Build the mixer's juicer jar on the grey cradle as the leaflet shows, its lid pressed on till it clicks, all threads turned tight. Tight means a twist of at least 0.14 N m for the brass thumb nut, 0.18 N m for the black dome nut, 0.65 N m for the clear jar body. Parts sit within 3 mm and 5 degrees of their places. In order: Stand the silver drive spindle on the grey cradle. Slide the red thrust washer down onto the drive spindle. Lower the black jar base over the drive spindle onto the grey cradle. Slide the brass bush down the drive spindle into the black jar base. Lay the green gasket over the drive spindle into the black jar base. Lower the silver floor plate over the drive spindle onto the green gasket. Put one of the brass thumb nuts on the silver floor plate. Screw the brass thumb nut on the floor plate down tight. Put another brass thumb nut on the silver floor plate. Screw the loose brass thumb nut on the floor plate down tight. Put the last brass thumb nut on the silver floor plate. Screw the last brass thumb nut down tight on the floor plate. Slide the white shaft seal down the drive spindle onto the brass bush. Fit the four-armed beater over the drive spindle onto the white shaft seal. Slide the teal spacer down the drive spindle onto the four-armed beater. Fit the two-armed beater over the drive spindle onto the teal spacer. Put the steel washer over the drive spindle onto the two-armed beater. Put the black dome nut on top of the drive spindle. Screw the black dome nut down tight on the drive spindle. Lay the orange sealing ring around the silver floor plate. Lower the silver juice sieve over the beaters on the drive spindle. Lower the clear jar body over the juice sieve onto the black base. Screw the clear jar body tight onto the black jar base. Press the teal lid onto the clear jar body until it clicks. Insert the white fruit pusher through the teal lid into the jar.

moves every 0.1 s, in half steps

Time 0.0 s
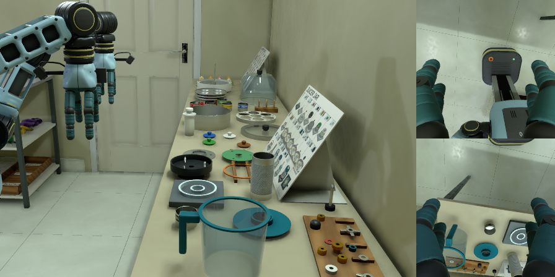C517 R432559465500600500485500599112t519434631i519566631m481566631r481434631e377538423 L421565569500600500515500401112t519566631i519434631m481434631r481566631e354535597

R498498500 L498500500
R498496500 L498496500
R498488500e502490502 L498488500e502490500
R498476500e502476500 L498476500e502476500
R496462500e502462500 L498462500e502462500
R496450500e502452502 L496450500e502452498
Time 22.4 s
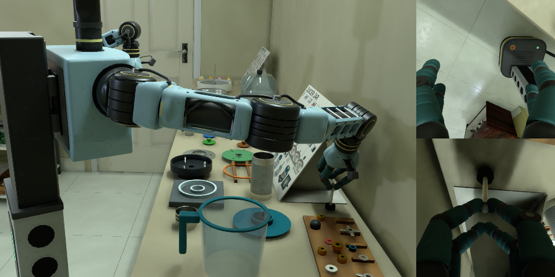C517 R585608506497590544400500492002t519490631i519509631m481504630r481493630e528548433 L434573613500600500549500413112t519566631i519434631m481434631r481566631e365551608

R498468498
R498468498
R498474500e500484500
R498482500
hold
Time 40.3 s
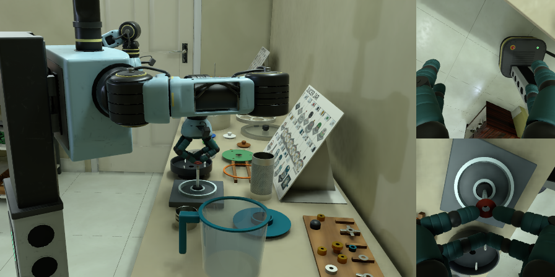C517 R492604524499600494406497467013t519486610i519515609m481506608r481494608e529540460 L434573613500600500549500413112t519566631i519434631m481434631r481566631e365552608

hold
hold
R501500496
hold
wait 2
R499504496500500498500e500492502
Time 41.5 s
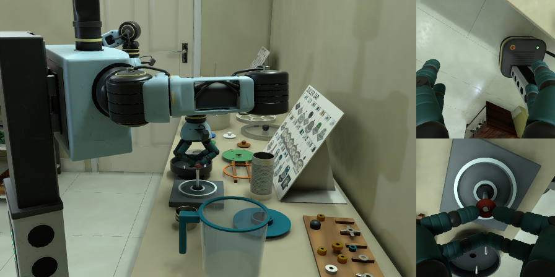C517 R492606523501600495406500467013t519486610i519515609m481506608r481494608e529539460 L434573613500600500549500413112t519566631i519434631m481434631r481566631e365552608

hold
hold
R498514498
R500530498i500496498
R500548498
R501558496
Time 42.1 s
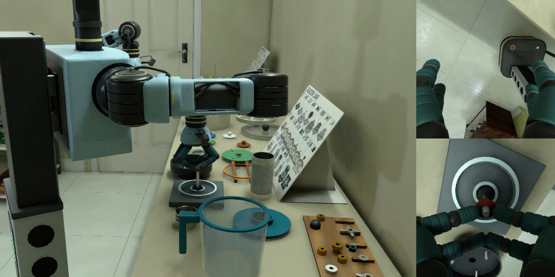C517 R493611523501600495405500467013t519486610i519515609m481506608r481494608e529541461 L434573613500600500549500413112t519566631i519434631m481434631r481566631e365552608

R499556496
R499550496500500500500
R498540498
R498530498i500497499m500498499r500502499
Rt500501500i500499500m500499500r500501500
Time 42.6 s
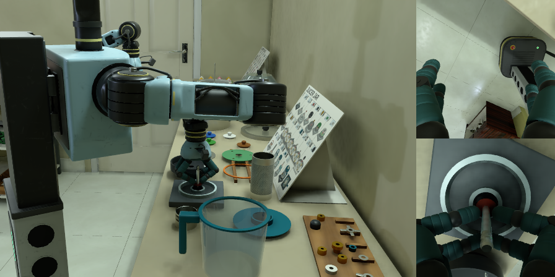C517 R493620523501600494405499467011t519487609i519515609m481506608r481494608e529546462 L434573613500600500549500413112t519566631i519434631m481434631r481566631e365552608

Rt500499500i500501500m500501500r500499500
Rt500496500i500503500m500503500r500497500
Rt500494500i500506500m500505500r500495500
Rt500494500i500506500m500512500r500488500
Ri500503500
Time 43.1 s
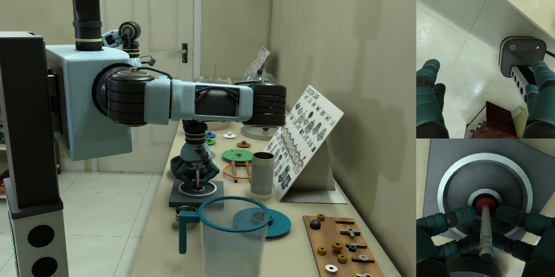C517 R492621523501600495405500467021t519482609i519519609m481512608r481488608e529547462 L434573613500600500549500413112t519566631i519434631m481434631r481566631e365552608

hold
hold
Rm500502501r500498501
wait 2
R500482498 L513506486500492500500t500488500i500512500m500512500r500488500
R500460498 L530514474500482500500
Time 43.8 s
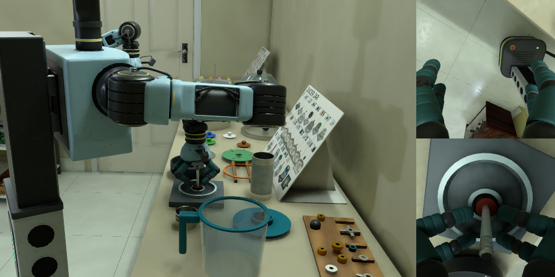C517 R492621523501600495405500467024t519480609i519520609m481520609r481480609e529546462 L434574612500600500549500413111t519563631i519436631m481436631r481564631e365551608

R500432498 L554526456500470500500t500489500i500511500m500511500r500489500
R499412496 L572536442500460500500t500489499i500510499m500510499r500490499
R501406494 L587546427500450500500t500489500i500511500m500511500r500489500
R504410489 L596552416500444498500t500489500i500511500m500511500r500489500
R518428471 L598556404500440498500t500488500i500512500m500512500r500488500
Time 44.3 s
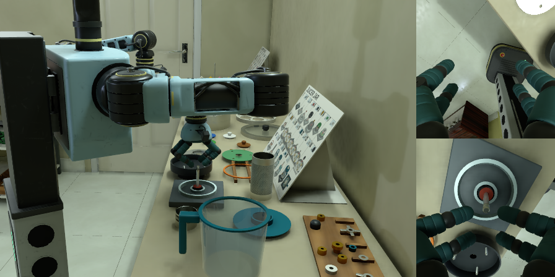C517 R493605523502600495405500467024t519480609i519520609m481520609r481480609e529539459 L449581602499600501572501430074t519544631i519454631m481454631r481546631e375540615

R533446450502500500500 L592558395498436498500t500488500i500511500m500511500r500489500
R553456425 L582558385498436498500t500488500i500511500m500511500r500489500
R567460408504500501500 L571558376499436496500t500488500i500512500m500512500r500488500
R574458393503500503500 L561556370499436496500t500488500i500512500m500512500r500488500
R578458386504500501500e466490345 L550556370499438496500t500495500i500512500m500512500r500488500
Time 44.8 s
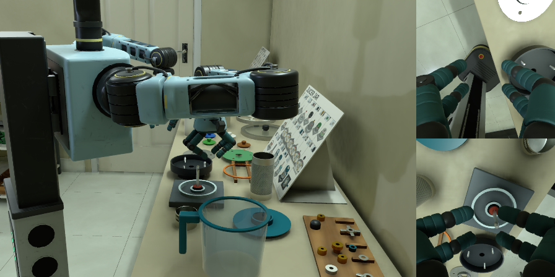C517 R503595509501600498405500467024t519480609i519520609m481520609r481480609e529536438 L465593580499600501595502468039t519526631i519470631m481470631r481530631e402527620

R575458381e451492344 L542552380497444497500t500494500i500506500m500506500r500494500
R569458378502500500500 L533550395497452497500t500497500i500506500m500506500r500494500
R562458374 L522548425497464497500t500496499i500505499m500505499r500495499
R556458371500500500500 L512546453498478498500t500491497i500513496m500513496r500487496e563504481
R547458367500500500500 L505540477t500499500i500501500m500501500r500499500
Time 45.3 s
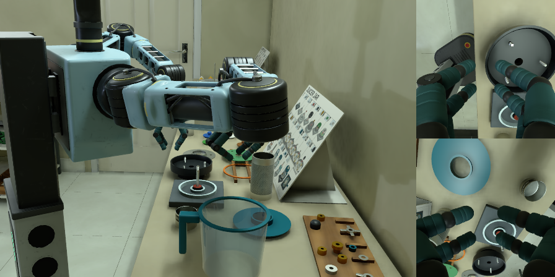C517 R518586484500600500405500467024t519480609i519520609m481520609r481480609e516536408 L472603561499600501600501499021t519518630i519481630m481481630r481519630e425525616

R539458365 L500530490t500502501
R533460364
R529460363
R525464372 Li500499500m500499500r500501500
R521468384
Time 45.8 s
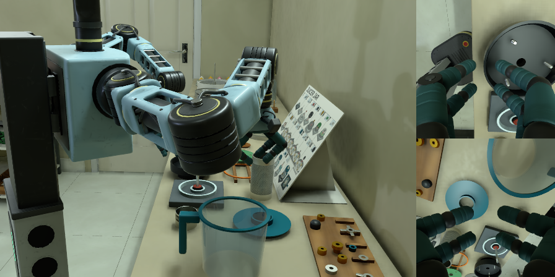C517 R525578457500600502406501467024t519480609i519520609m481520609r481480609e494541389 L472607559500600500600500500024t519520631i519480631m481480631r481520631e427526615

R516474407
R513480429
R508484453e475514491
R505490468
R502494482
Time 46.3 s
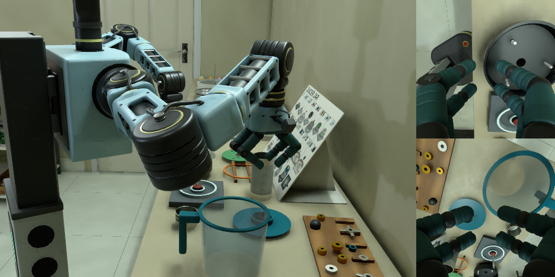C517 R528574443500600501406501467024t519480609i519520609m481520609r481480609e485544385 L473607559500600500600500500024t519520631i519480631m481480631r481520631e427526615

hold
hold
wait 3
R498498502
R495498503
R495498505
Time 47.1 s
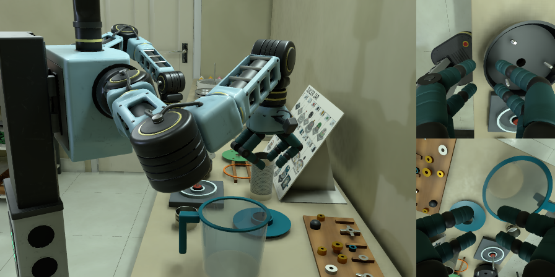C517 R528574442500600500406500467024t519480609i519520609m481520609r481480609e485545385 L473607559500600500600500500024t519520631i519480631m481480631r481520631e427526615

hold
hold
hold
hold
R498498500 L500512502
L500524502
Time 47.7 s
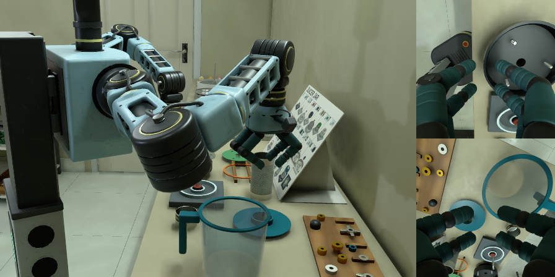C517 R528574443500600500406500467024t519480609i519520609m481520609r481480609e485545385 L473608559500600500600500500024t519520631i519480631m481480631r481520631e427526615

L500534502
L502538502
L500536502
L500532502
L498524502
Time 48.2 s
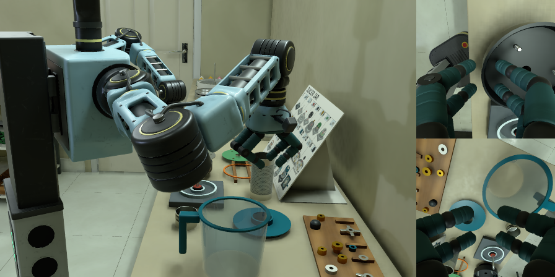C517 R528574442500600500406500467024t519480609i519520609m481520609r481480609e485545385 L473614560500600500600500500024t519520631i519480631m481480631r481520631e430530615

L498516502
hold
L498504500
hold
Lt500495500i500505500m500505500r500495500
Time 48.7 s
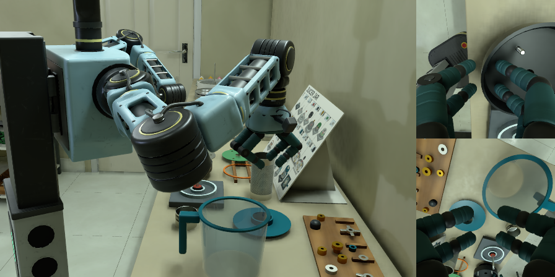C517 R528574442500600500406500467024t519480609i519520609m481520609r481480609e485545385 L473617560500600500600500500024t519520631i519480631m481480631r481520631e430531615

hold
Lt500495500i500505500m500505500r500495500
Lt500495500i500505500m500505500r500495500
Lt500495500i500505500m500505500r500495500
Lt500495500i500505500m500505500r500495500
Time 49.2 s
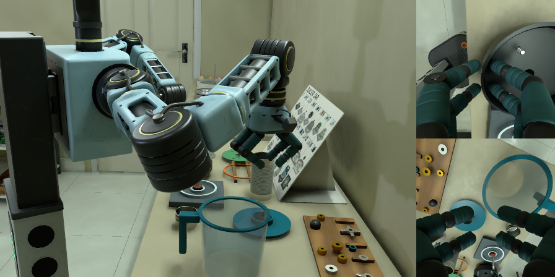C517 R528574442500600500406500467024t519480609i519520609m481520609r481480609e485545385 L473617560500600500600500500009t519512631i519487631m481487631r481513631e430531615

Lt500495500i500505500m500505500r500495500
Lt500495500i500505500m500505500r500495500
Lt500499500i500501500m500501500r500495500
L498500502t500495498i500507497m500507497r500494497
Lt500486492i500521489m500521489r500480489
Lt500478487i500532479m500532479r500469479
Lt500476485i500535475m500535475r500467476
Lt500477486i500534476m500534476r500468477
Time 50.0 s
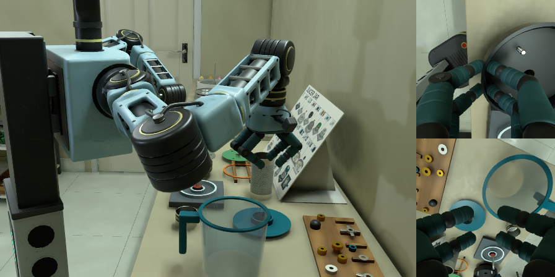C517 R528574442500600500406500467024t519480609i519520609m481520609r481480609e485545385 L473617560500600500600500500000t518506630i519492630m481492630r481507630e430531615

hold
L498492500
L498484500
L498476500
L498470500
L498468500
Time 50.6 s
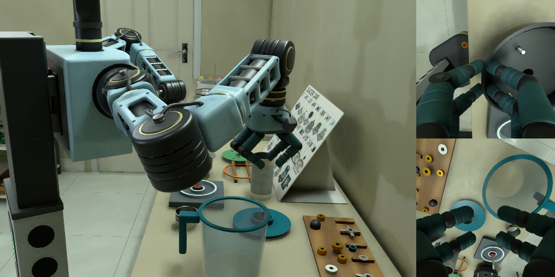C517 R528574442500600500406500467024t519480609i519520609m481520609r481480609e485545385 L473613560500600500600500500000t518506630i519492630m481492630r481507630e429530615

L498468502
L498470502
L498476502
L498484500
hold
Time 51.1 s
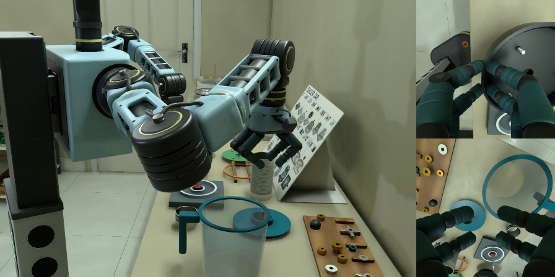C517 R528574442500600500406500467024t519480609i519520609m481520609r481480609e485545385 L473609560500600500600500500000t518506630i519492630m481492630r481507630e427528615

hold
hold
L498480500
L497458497500502500500e490476498
L501428488500506498500e491464494
L504410472500514498500e503458486
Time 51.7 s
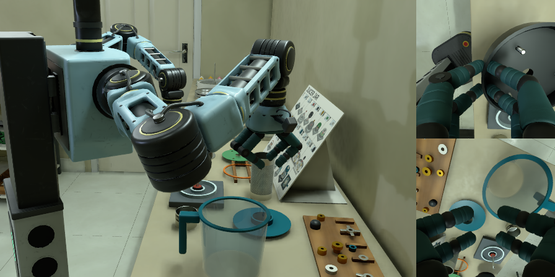C517 R528574443500600500406500467024t519480609i519520609m481520609r481480609e485545385 L473605560500600500600500500000t518506630i519492630m481492630r481507630e426525615

L510410443499526496500e526454475
L516420414499540496500
L524442389499550496500
L527462375499558496500
L524478378497556495500
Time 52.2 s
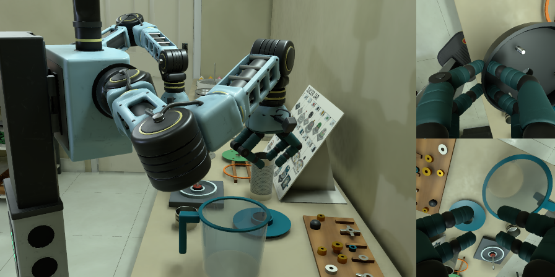C517 R528574442500600500406500467024t519480609i519520609m481520609r481480609e485544385 L477589543502600501596498473000t518506630i519492630m481492630r481507630e438516606

L519488392497548495500
L513504421495536495500
L507516446497524497500t501478487
L504524472
L501522488
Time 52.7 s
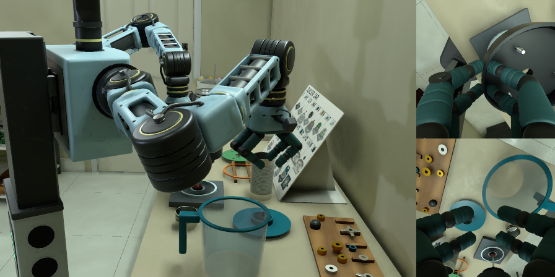C517 R528574442500600500406500467024t519480609i519520609m481520609r481480609e485544385 L480589527504600499587496451000t518507630i519492630m481492630r481507630e450517597

L499514496498502498500
hold
hold
hold
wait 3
L497500503
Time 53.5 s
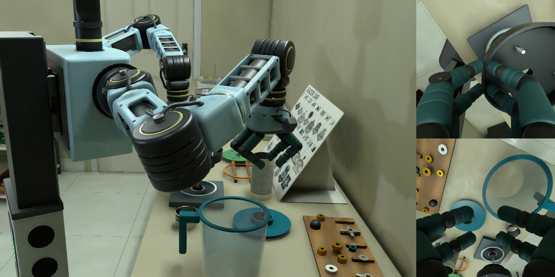C517 R528574442500600500406500467024t519480609i519520609m481520609r481480609e485544385 L481592526504600498586496449000t518507630i519492630m481492630r481507630e451517596

hold
hold
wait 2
L496504501498500498500
L496514501497500497500
L496530501e505510497
